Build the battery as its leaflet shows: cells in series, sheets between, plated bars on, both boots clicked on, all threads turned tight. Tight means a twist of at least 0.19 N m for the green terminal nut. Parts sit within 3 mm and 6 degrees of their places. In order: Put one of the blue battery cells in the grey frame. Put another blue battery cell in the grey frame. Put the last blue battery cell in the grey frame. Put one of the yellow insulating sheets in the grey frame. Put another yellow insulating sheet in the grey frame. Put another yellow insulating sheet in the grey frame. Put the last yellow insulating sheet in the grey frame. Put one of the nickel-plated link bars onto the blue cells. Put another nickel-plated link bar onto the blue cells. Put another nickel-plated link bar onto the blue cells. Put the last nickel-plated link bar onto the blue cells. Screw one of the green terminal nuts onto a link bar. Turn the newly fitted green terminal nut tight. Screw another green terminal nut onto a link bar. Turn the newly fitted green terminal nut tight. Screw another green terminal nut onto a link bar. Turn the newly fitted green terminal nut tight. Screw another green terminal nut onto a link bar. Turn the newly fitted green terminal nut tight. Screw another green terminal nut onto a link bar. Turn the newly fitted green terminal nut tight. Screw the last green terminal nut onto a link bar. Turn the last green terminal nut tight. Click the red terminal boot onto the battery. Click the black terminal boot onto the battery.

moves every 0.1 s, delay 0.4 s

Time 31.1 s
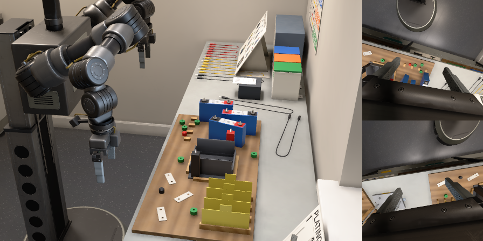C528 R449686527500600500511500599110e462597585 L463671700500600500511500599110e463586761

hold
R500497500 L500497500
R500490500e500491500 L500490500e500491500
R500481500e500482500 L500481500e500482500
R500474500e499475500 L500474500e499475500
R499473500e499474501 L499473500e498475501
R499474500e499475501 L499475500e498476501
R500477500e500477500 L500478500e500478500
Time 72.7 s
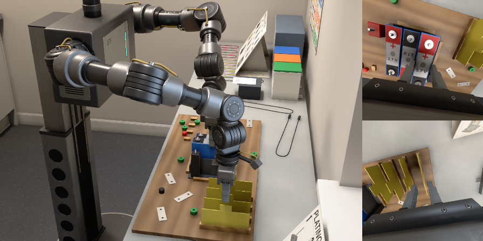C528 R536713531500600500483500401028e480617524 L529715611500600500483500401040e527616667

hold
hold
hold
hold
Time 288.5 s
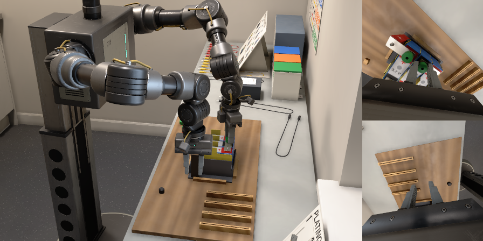C528 R512705551500600500401500511032e469613515 L545717619500600500516500401023e529615671

L498500499500565500500e500501500
L498500500500564500500e500499501
L498500500500565500500e500499501
L498500500500565500500e500500500
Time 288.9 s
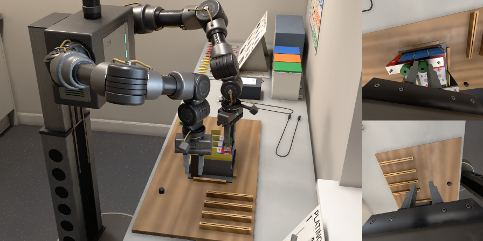C528 R512705551500600500401500511032e469613515 L545717619500600500435500424023e529616671

L498500500500565500500e501502501
L499500501500564500500e501500502
L499500501500565500500e500498501
L499500501500565500500
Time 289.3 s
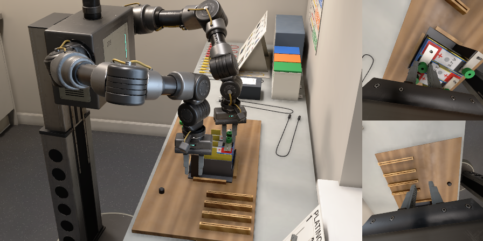C528 R512705551500600500401500511032e469613515 L544717619500600500400500500023e529615671

L499500501500564500500
L499500501500558500500
L500500501500551500500
L500500500500532500500
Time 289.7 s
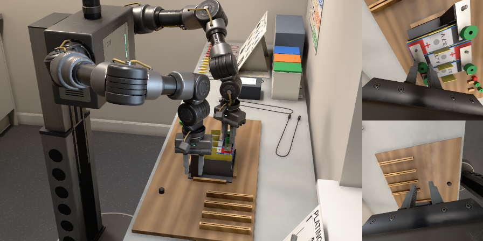C528 R512705551500600500401500511032e469613515 L544717619500600500435500576023e529615671

hold
hold
hold
L500500500499483500510
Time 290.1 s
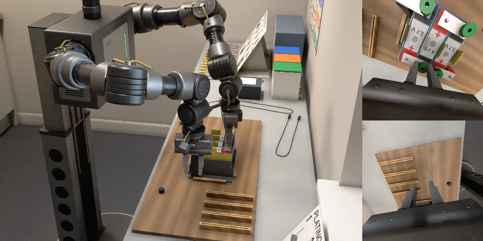C528 R511705551500600500401500511032e469613515 L544717619500600500503500600023e526611668

L500500499499465500508
L500500499499449500500
L501500500500443500500
L500500500500440500500
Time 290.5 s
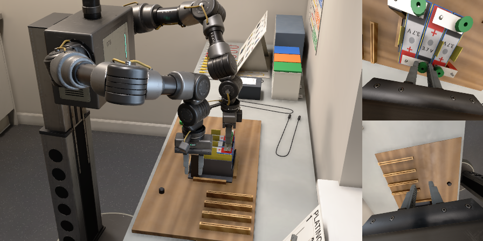C528 R512705551500600500401500511032e469613515 L544717619500600500507500600023e526610668

L500500500500439500500
L501500500500438500500
L501500500500438500500
L501500500500438501500
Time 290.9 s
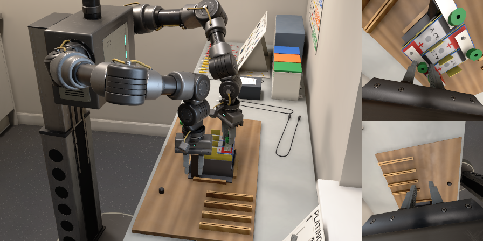C528 R512705551500600500401500511032e469613515 L544717619500600499443501582031e528614671

L501500500500437501500
L501500500500437500500
L500500501500439500500e502508503
L500500501500438500500e502502503
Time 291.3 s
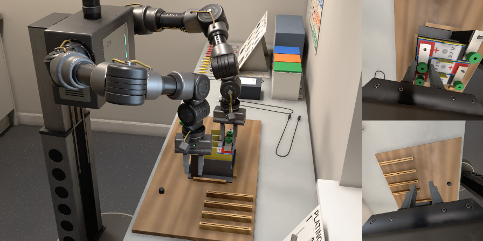C528 R511705551500600500401500511032e469613515 L544717619500600500401501515031e531620673

L501500501500438500500e499499499
L500500501500439500500e500499500
L500500501500439500500e499499499
L500499501500438500500e501499502
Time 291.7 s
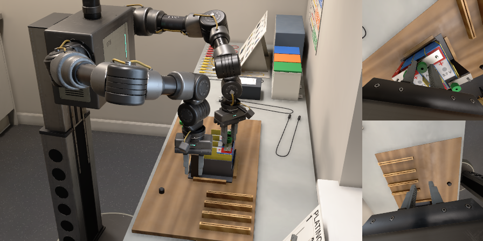C528 R512705551500600500401500511032e469613515 L545717619500600500423500437031e532626674

L500500501500437500500e500501500
L500499501500437500500e500501500
L499500501500437501500e500500500
L499500501500438501500e501498502
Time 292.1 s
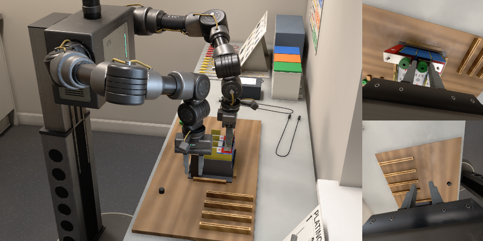C528 R512705551500600500401500511032e469613515 L545717619500600500493500400031e532625675

L499500501500439500500e501499502
L499500500500438500500e500499500
L499500500500439500500e501501501
L499500500500444500500e501499501
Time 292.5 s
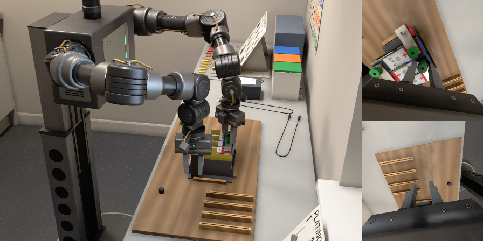C528 R511705551500600500401500511032e469613515 L545717619500600500570500428031e532626675

L499500500500455500481
L500500500500487500500
L500500500500520500500e499493499
L500500500500545500500
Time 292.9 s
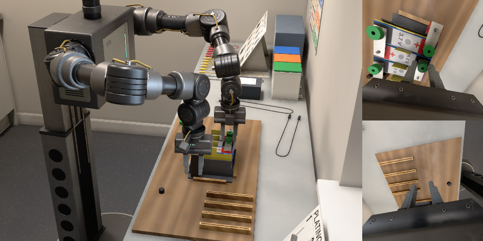C528 R511705551500600500401500511032e469613515 L544717619500600500600500501031e532625675

L500499500500555500500
L500499500500559500500
L500499500500560500500e495483494
L500499500500560500500
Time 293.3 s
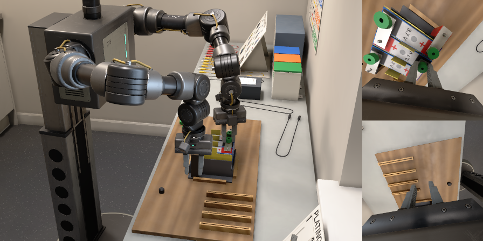C528 R512705551500600500401500511032e469613515 L544717619500600500600500509023e532625675

L500499500500560499500
L500499499500559499500e496492495
L500499499500560499500e498498497
L500499499500560499500
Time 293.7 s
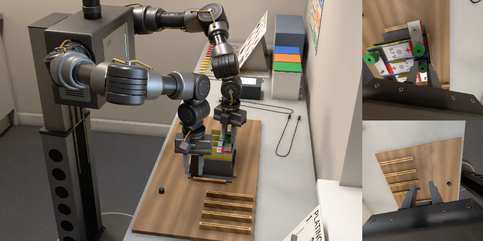C528 R512705551500600500401500511032e469613515 L545717619500600499577500436023e531620673

L500499499500560499500e499499498
L500499499500559499500e500501499
L500499499500559500500e502503503
L499499499500560500500e501501502
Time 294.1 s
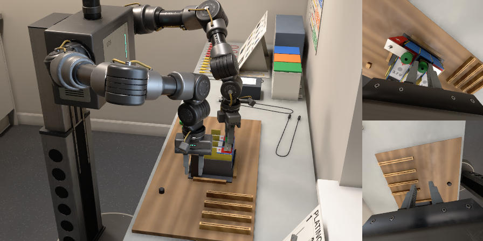C528 R512705551500600500401500511032e469613515 L545717619500600500509500400023e529616671

L499499499500558500500e500500500
L499499499500553500500
L499499499500545500500e500500500
L499499500500537500500
